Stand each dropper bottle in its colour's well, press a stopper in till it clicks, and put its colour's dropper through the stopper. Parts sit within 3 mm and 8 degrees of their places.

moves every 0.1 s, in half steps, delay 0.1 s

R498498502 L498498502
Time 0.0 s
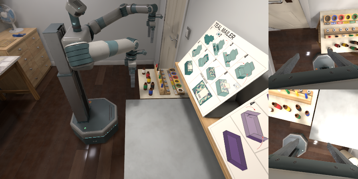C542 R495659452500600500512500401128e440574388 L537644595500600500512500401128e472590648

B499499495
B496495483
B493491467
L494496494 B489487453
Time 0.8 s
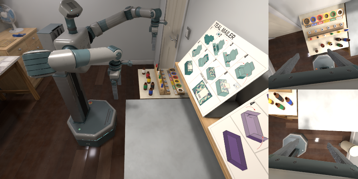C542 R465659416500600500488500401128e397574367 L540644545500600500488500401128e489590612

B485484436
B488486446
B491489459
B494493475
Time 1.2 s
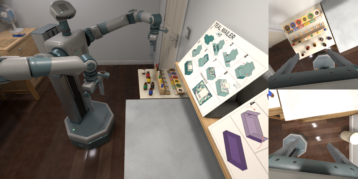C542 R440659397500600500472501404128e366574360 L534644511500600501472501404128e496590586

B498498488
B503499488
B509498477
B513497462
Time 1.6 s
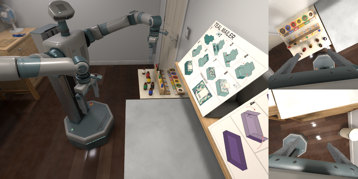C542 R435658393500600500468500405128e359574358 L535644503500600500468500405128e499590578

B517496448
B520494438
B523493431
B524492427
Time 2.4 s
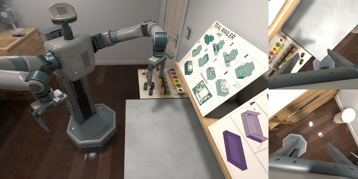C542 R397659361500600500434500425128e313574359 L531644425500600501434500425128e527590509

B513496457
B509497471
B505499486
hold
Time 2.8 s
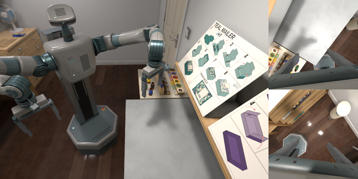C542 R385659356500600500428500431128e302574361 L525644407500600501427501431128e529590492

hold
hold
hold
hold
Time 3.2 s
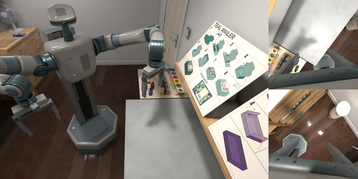C542 R386659356500600500428500431128e302574361 L525644408500600500428500431128e529590492

hold
hold
hold
L502514528500492500460
L507530554498482500460
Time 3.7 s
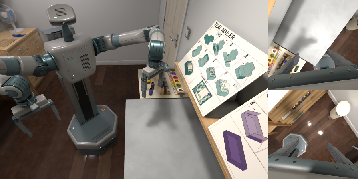C542 R386659356500600500428500431128e302574361 L525644408500600500428500431128e529590493

L511548584498470500460
L513558602498464500460
L513566614500460500500
L511570618500458500500e527534610
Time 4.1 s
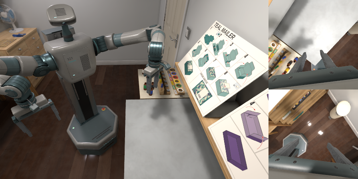C542 R386659356500600500428500431128e302574361 L527653422501600499441500419048e536596509

L511570620500458502500e521534614
L511570620500458502500
L513572620502458502500
L511574620502458502500
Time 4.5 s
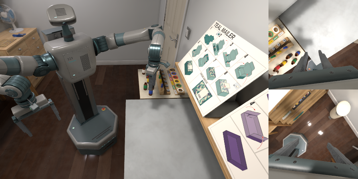C542 R386659356500600500428500431128e302574361 L529665442501600499464499407048e539602530

L513576618502458500500
L511574614500460500500
L511574606500462500500
L509570594500466500500
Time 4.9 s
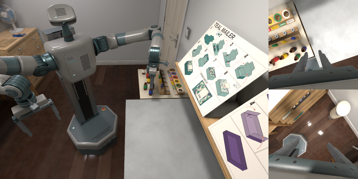C542 R386659356500600500428500431128e302574361 L532679463501600500488500401048e538611550

L507560570500476500500e487526564
L503548546502484500500
L500530522
hold
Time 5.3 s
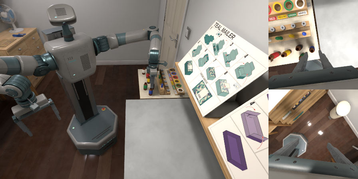C542 R386659356500600500428500431128e303574361 L533689474500600500503500400048e536615559

hold
hold
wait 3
L498496502
hold
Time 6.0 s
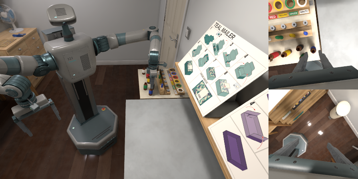C542 R386659356500600500428500431128e303574361 L533690475500600500503500400048e536615559

hold
hold
L498522502
L500548502
L498572502
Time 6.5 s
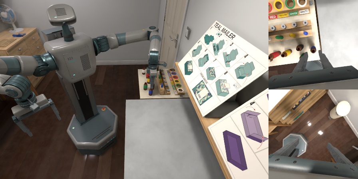C542 R386659356500600500428500431128e303574361 L533692475501600500503500400048e536616559

L500574502
L498554502
L498528502498500500500
hold
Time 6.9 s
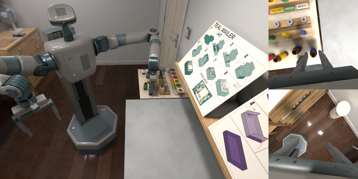C542 R386659356500600500428500431128e303574361 L533704475500600501503501400048e537620558

hold
hold
L500498500500500500460
L500498500500500500460
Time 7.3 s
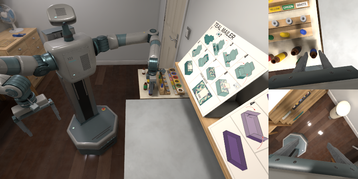C542 R386659356500600500428500431128e303574361 L533704475500600500503500400047e537620559

L498498500500500500466
hold
L498492502
L504470508
L510440514
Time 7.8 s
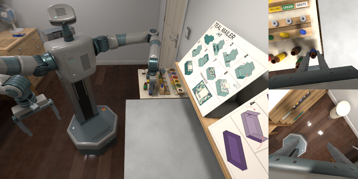C542 R386659356500600500428500431128e303574361 L533704475500600500503500400031e536620559

L522414528
L532400540e484468538
L547396553
L557400565
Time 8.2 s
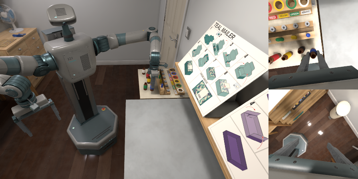C542 R386659356500600500428500431128e303574361 L538689480500600499503499400031e534615566

L567414577
L573428585
L581452595
L587474599
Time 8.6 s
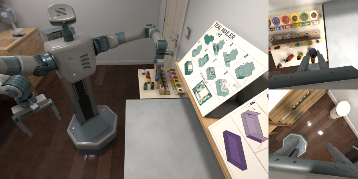C542 R386659356500600500428500431128e303574361 L550675493500600499503499400031e529615577

L589496603
L591510605
L591524603
L589532603
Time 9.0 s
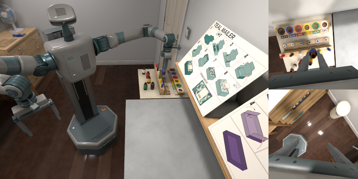C542 R386659356500600500428500431128e303574361 L566674511499600499503499400031e524619586

L589538601
L587542599
L585546595
L579550591
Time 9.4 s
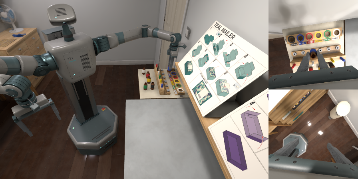C542 R386659356500600500428500431128e303574361 L581681529499600499503499400031e522621589

L571548581
Re504500498 L561546567e506498492
L541542546
L522534524
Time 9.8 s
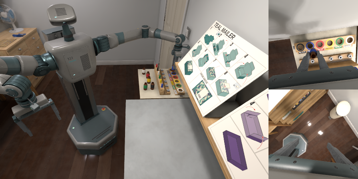C542 R386659356500600500428500431128e303574361 L594690542499600499503499400031e522622589

L506524508
L500516502
hold
L498502498
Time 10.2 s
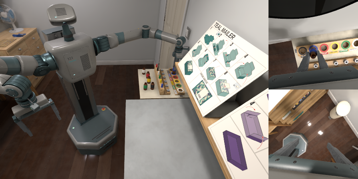C542 R386659356500600500428500431128e303574361 L596695544500600500503500400031e522622588

L498500498
hold
hold
hold
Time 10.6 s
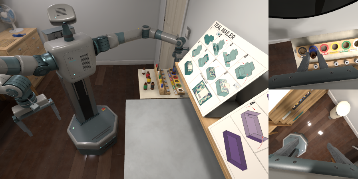C542 R386659356500600500428500431128e303574361 L596695544500600500503500400031e523622588

hold
hold
hold
L496496500
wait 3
L498504500
L498514502
L498528502
L498538502
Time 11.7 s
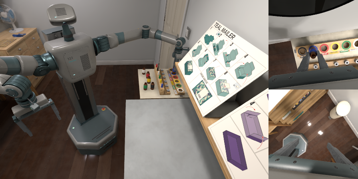C542 R386659356500600500428500431128e303574361 L596697544500600500503500400031e523623588

L498534500
L498522500
L498508500
L496502500500500500516
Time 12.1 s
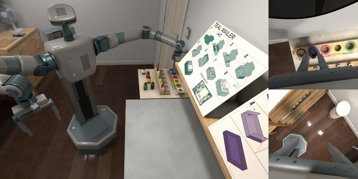C542 R386659356500600500428500431128e303574361 L596703544500600500503500400031e523623588

hold
hold
L498498500
L494496500
L470482496
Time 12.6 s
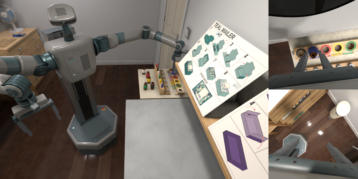C542 R386659356500600500428500431128e303574361 L595703544500600500503500400047e523623588

L442464493
L412446487
L392438483
L378438481
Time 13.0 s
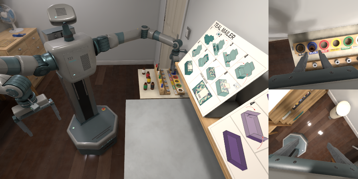C542 R386659356500600500428500431128e303574361 L585697543501600500503500400047e517624596

L372442480
L368452480e453520545
L364464480
L360480480
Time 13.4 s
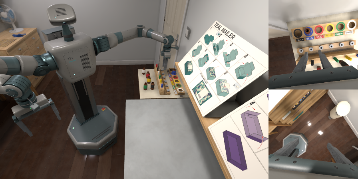C542 R386659356500600500428500431128e303574361 L563688539501600500503500400047e508627606

L360494480
L368506480
L384514481
L414518487
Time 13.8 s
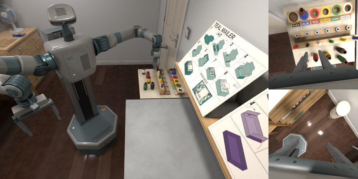C542 R386659356500600500428500431128e303574361 L540687535501600500503500400047e501630611

L444518493
L472512496
hold
L496500500
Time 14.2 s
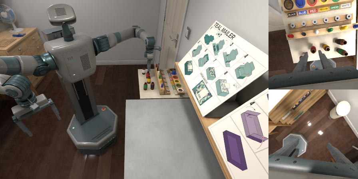C542 R386659356500600500428500431128e303574361 L531690534501600500503500400047e500630613

hold
hold
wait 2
L500500502
hold
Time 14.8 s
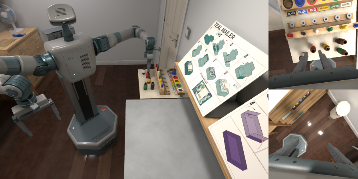C542 R386659356500600500428500431128e303574361 L531690534500600500503500400047e500630613

hold
hold
L498524500e500506500
L498548500e498508502
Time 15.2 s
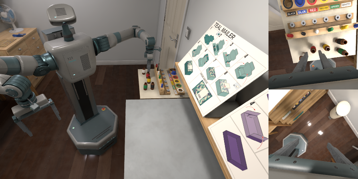C542 R386659356500600500428500431128e303574361 L531691534500600500503500400047e499630613

L498570502e500506498
L498570502e500500500
L498552502e500502500
L498526500e502502498
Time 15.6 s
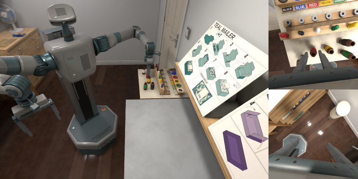C542 R386659356500600500428500431128e303574361 L531703534500600500503500400047e499631613

Le502500498
L498500500
hold
L498500502500500500460
L498498502500500500460
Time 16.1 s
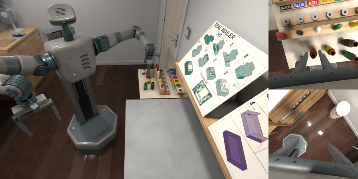C542 R386659356500600500428500431128e303574361 L531704534500600500503500400047e499631613

L498498500500500500460
L498498500500500500490
L500492500500500500490
L506468500500500500490
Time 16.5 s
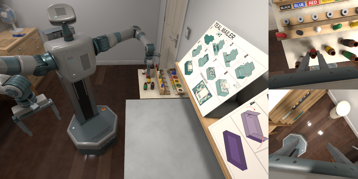C542 R386659356500600500428500431128e303574361 L531704534500600500503500400032e499631613

L514438500
L528410498
L542392497
L556388495
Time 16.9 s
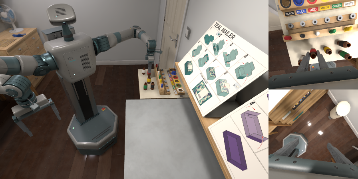C542 R386659356500600500428500431128e303574361 L536691534500600500503500400032e501630611

L570392495
L584412493
L600434491
L614468491
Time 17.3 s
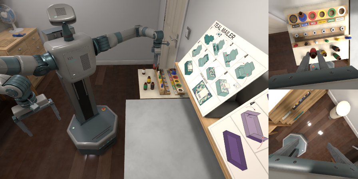C542 R386659356500600500428500431128e303574361 L550675533499600500503500400032e509626605

L624496491
L628520490
L628538490
L626550490
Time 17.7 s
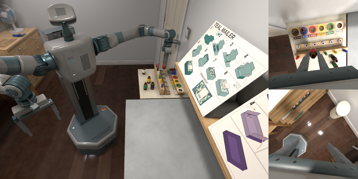C542 R386659356500600500428500431128e303574361 L572676531498600500503500400032e518622594

L622560493
Re502500500 L608564493e543490433
L592564495
L560556497
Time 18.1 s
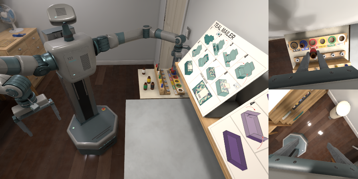C542 R386659356500600500428500431128e303574361 L592687529498600500503500400032e526620582

L532548500
L510534502500500496500
L502520502
L498508502
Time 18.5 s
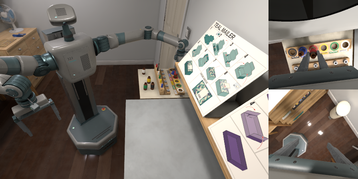C542 R386659356500600500428500431128e303574361 L596694529500600500503500400032e528621580

L498504500
hold
hold
hold
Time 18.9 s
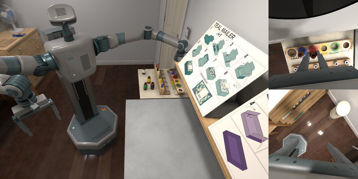C542 R386659356500600500428500431128e303574361 L596695529500600500503500400032e528621580

L498504502
L498514500
L498530500
L498538500
L498534500
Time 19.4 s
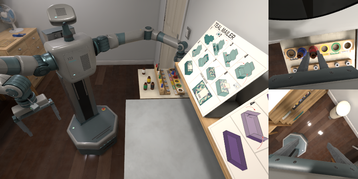C542 R386659356500600500428500431128e303574361 L596700529500600500503500400032e528622579

L498522500
L498510500
L496502500500500500516
hold
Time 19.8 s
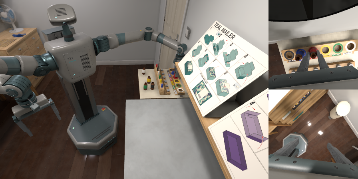C542 R386659356500600500428500431128e303574361 L596703529500600500503500400033e528623579

hold
hold
L494494500
L472480496
L446464491
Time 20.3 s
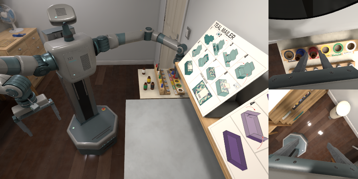C542 R386659356500600500428500431128e303574361 L596703529500600500503500400048e528623580

L416448483
L396438479
L382436475
L374442474
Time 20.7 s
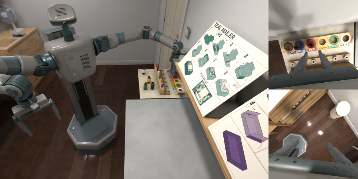C542 R386659356500600500428500431128e303574361 L581694526501600500503500400048e522623589

L368454472
L364466472
L362482472
L362494472
